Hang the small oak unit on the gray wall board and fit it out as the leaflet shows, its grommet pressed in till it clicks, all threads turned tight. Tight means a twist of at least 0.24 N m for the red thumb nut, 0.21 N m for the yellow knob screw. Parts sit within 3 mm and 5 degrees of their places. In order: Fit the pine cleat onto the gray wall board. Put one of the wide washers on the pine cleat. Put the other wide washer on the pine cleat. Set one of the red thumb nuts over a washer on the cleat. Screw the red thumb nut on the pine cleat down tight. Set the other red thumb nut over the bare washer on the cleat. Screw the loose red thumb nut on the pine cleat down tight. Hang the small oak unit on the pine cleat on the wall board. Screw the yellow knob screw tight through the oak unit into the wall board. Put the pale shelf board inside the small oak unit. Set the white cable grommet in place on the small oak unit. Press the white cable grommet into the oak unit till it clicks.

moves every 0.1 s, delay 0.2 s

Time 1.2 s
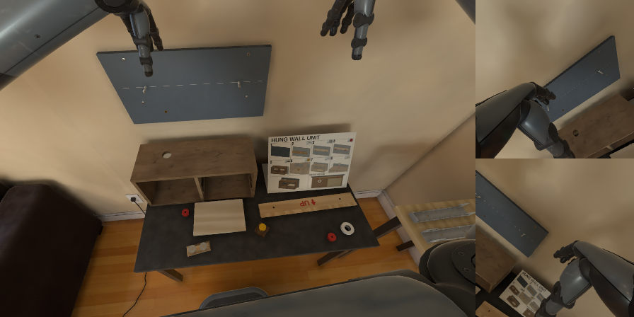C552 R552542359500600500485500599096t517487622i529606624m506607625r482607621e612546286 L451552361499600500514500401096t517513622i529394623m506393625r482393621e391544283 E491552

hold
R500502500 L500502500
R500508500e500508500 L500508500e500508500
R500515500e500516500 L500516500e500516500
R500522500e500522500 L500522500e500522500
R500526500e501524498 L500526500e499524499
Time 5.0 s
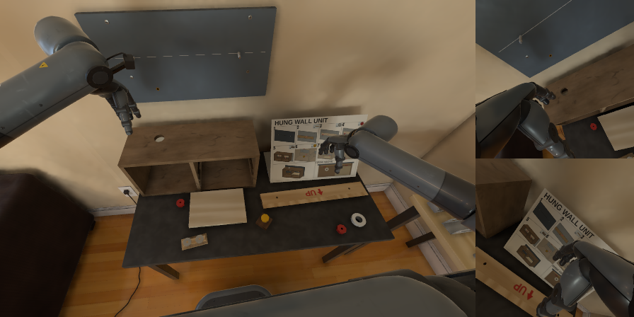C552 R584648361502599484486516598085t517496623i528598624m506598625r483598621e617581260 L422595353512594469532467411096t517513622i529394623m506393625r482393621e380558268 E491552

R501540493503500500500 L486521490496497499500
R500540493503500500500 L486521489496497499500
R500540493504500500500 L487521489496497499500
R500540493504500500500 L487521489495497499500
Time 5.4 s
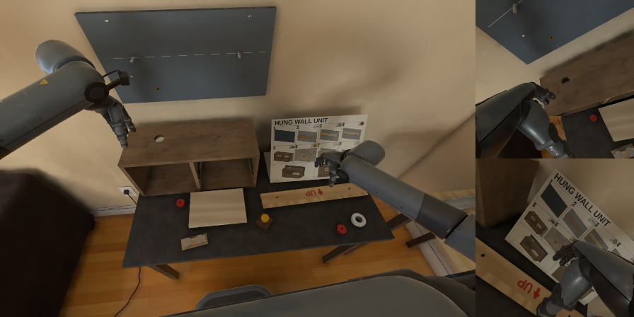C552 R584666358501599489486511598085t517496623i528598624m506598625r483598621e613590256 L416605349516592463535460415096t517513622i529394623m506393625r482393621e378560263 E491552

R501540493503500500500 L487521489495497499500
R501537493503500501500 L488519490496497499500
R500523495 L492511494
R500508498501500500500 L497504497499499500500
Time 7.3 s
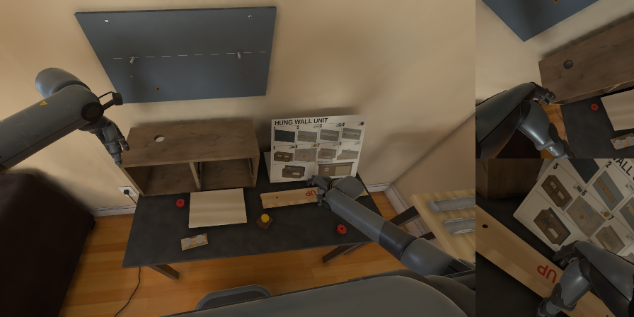C552 R584696355500600496487504599085t517496623i528598624m506598625r483598621e601605255 L410615343519588457539453421096t517513622i529394623m506393625r482393621e376562259 E491552

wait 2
Rt500506500i499493500m500495500r500495500
hold
Ri499493500m500495500r500495500
Rt500505500i499493500m500495500r500495500
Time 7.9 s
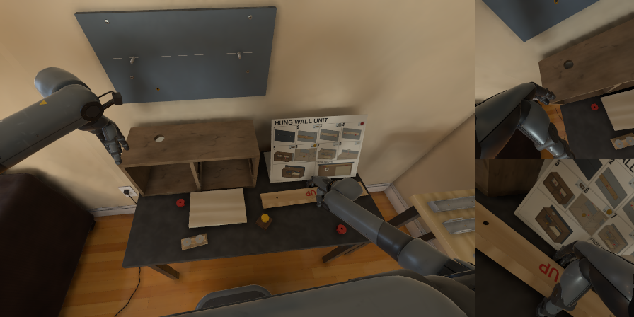C552 R584697355501600496487504599080t517499624i528594624m506596625r483596621e601605255 L410615343519588457539453421096t517513622i529394623m506393625r482393621e376562259 E491552

Rt500506500i499493500m500495500r500495500
Ri500498500m500495500r500495500
Rt500501500m500495500r500495500
Rt500502500i500498500m500499500r501494500
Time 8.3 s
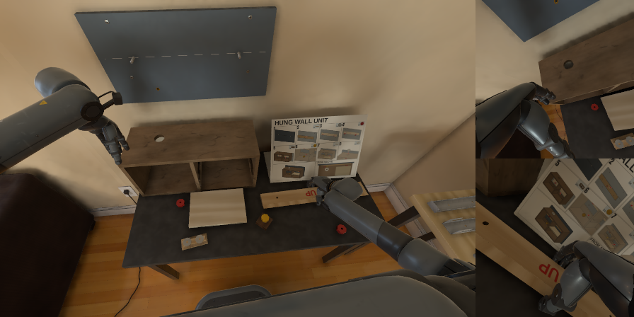C552 R584697355500600496487504599068t517504623i527588624m506590625r484590621e601605255 L410615343519588457539453421096t517513622i529394623m506393625r482393621e376562259 E491552

Rt500515500i499490500m500497500r500498500
Rt501529498i499483500m500494500r500497500
Rt502539495i498479499m500491499r500496500
Rm500491499
Rt503537494i498479498m500490498
Ri498478498
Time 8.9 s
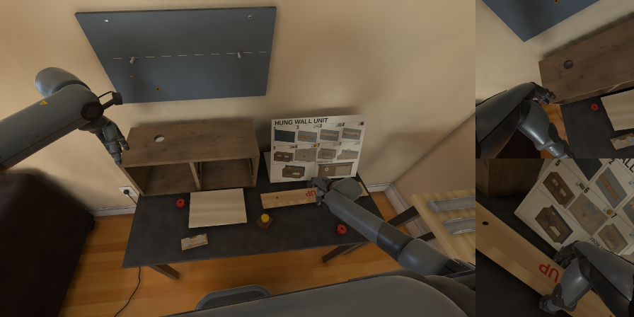C552 R584697355500600496487504599065t517506624i527587625m506588625r484588621e601605255 L410615343519588457539453421096t517513622i529394623m506393625r482393621e376562259 E491552

R500496501
R500490501
R500486501
R500485500500501501500
R500486500
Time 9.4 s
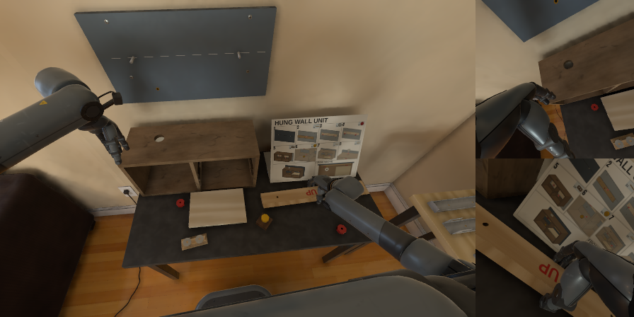C552 R584694355500600496487505599065t517506624i527587625m506588625r484588621e602604254 L410615343519588457539453421096t517513622i529394623m506393625r482393621e376562259 E491552

hold
hold
hold
R499473504499499499500
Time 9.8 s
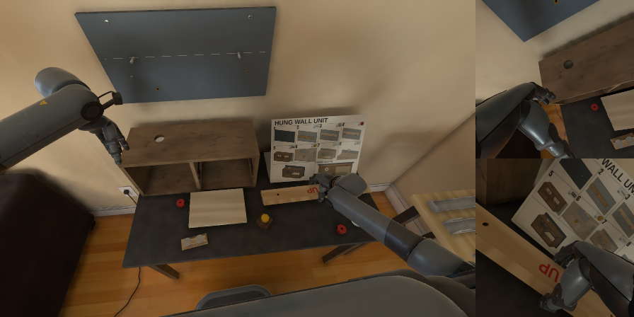C552 R584691355500600495488504599065t517506624i527587625m506588625r484588621e604603253 L410615343519588457539453421096t517513622i529394623m506393625r482393621e376562259 E491552

R499447508497499499500
R499437510496500499500
R499439509495500499500e521467512
R497439509495499499500
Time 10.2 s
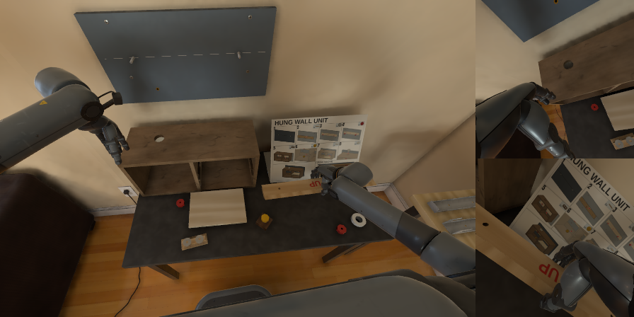C552 R584673357501600492487508599065t517506624i527587625m506588625r484588621e610595255 L410615343519588457539453421096t517513622i529394623m506393625r482393621e376562259 E491552

R496442508495497498500
R492446507496495496500
R489451505497493494500
R485456503498491492500
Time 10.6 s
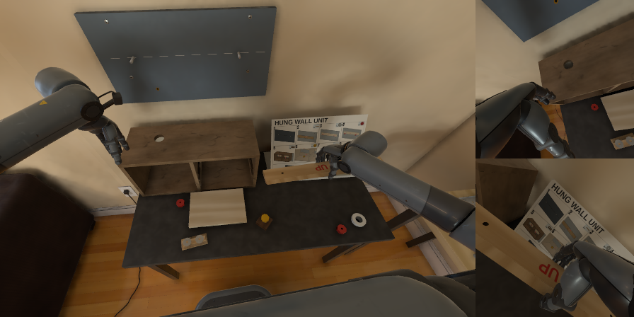C552 R582649360505599486483515597065t517506624i527587625m506588625r484588621e616582260 L410615343519588457539453421096t517513622i529394623m506393625r482393621e376562259 E491552

R482461502499489490500
R478468501499486487500
R475473499500483485500
R471477497501481484500
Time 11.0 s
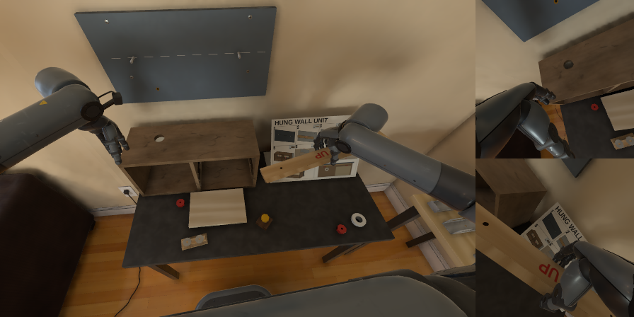C552 R575632361523596486470521593065t517506624i527587625m506588625r484588621e617575267 L410615343519588457539453421096t517513622i529394623m506393625r482393621e376562259 E491552

R469481495501480483500
R467482495502479482500
R467483496502479482500
R467483496502480482500
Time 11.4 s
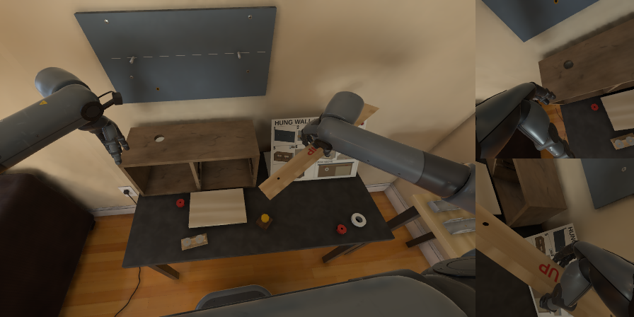C552 R563623360550587499450529581065t517506624i527587625m506588625r484588621e614574276 L410615343519588457539453421096t517513622i529394623m506393625r482393621e376562259 E491552

R467482496503480482500
R466482497503479483500
R465482497503479483500
R466481498504480482500
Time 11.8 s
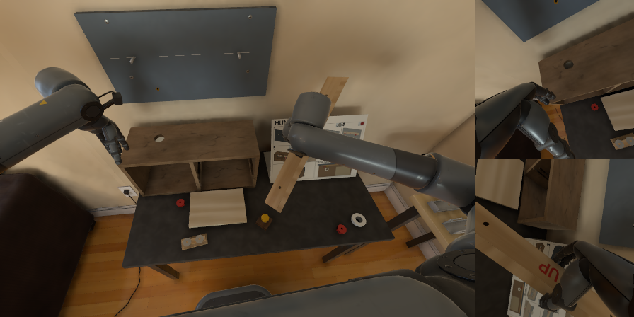C552 R549615359569569522437542565065t517506624i527587625m506588625r484588621e607575287 L410615343519588457539453421096t517513622i529394623m506393625r482393621e376562259 E491552

R466480499504480482500
R464480501504479482500
R463481502504479482500
R462481504504480482500
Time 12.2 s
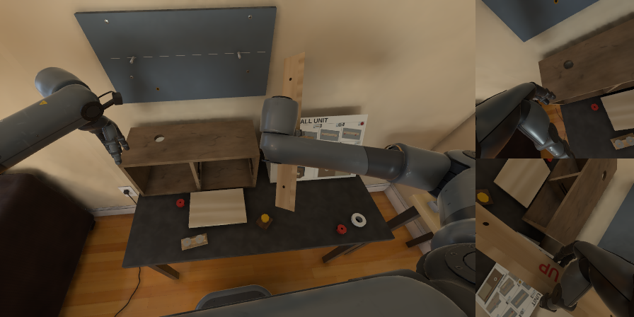C552 R534606360574547548433557547065t517506624i527587625m506588625r484588621e597575298 L410615343519588457539453421096t517513622i529394623m506393625r482393621e376562259 E491552

R462481505504480482500
R461481507503479482500
R459480509502479482500
R457480512502479482500
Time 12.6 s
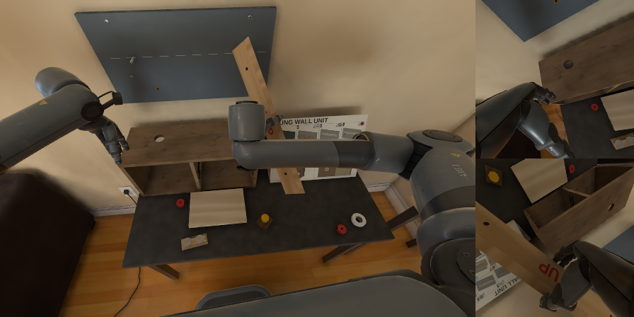C552 R517597363565523572440574531065t517506624i527587625m506588624r484588621e585571308 L410615343519588457539453421096t517513622i529394623m506393625r482393621e376562259 E491552

R456481514502479482500
R455481515501480481500e469479516
R455480516501480481500e469476514
R454479517501479482500
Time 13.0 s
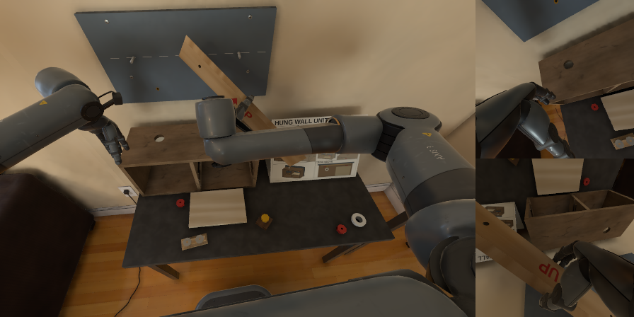C552 R496588370544505590456588516065t517507624i527588625m506588624r484588621e571564316 L410615343519588457539453421096t517513622i529394623m506393625r482393621e376562259 E491552

R454479517501479482500
R455479517501479482500
R456480518500479482500
R460481521500481484500
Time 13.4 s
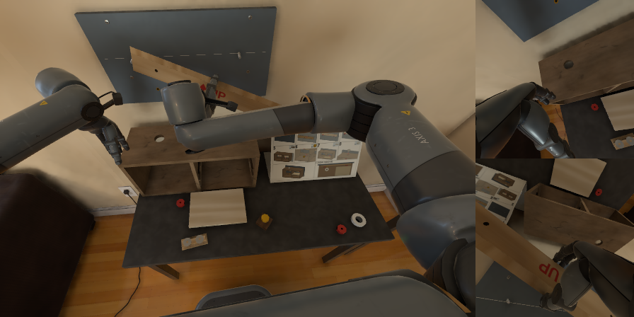C552 R475579378514495599480598507065t517507624i527588625m506588624r484588621e557554320 L410615343519588457539453421096t517513622i529394623m506393625r482393621e376562259 E491552

R467485525501485487500
R479491533501491492500
R489495537500496497500
R497498525 L501500500
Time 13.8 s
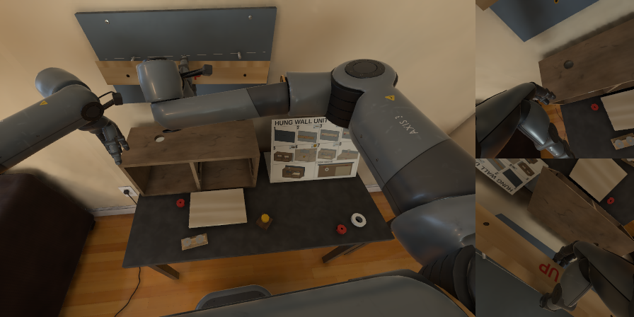C552 R459573390491494599499600506065t517507624i527588625m506588624r484588621e546548321 L410615343519588457539453421096t517513622i529394623m506393625r482393621e376562259 E491552

hold
hold
hold
R501499500500499500500
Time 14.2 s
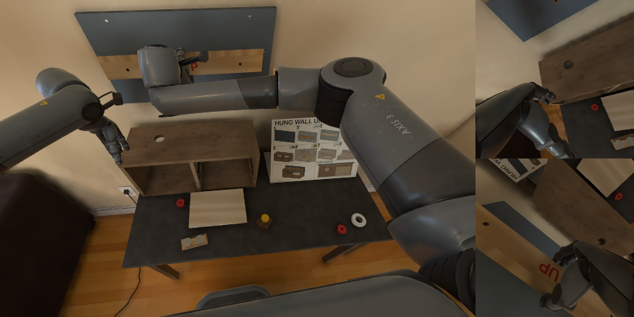C552 R458573396490495599499600505065t517507624i527588625m506588624r484588621e543548320 L410615343519588457539453421096t517513622i529394623m506393625r482393621e376562259 E491552

hold
R501500500
hold
hold
